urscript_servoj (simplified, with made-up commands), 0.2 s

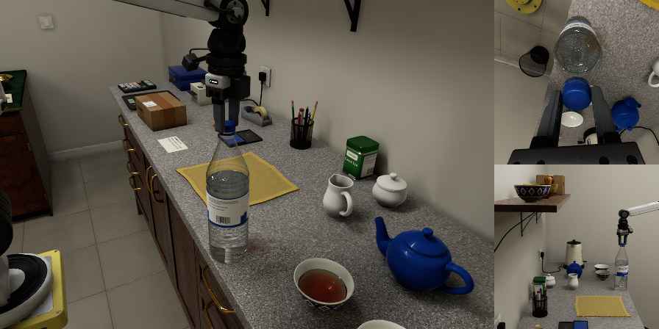R joints -5 7 97 -1 77 68, 512 33 318, -1 -1 -100, 89 46 -2, 30. Camera 267 -505 553, 41 77 -48, 88 -47 1
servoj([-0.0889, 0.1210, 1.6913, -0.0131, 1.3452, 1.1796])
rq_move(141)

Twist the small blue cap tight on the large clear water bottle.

servoj([-0.0827, 0.1342, 1.7197, -0.0003, 1.3113, 1.4758])
rq_move(253)
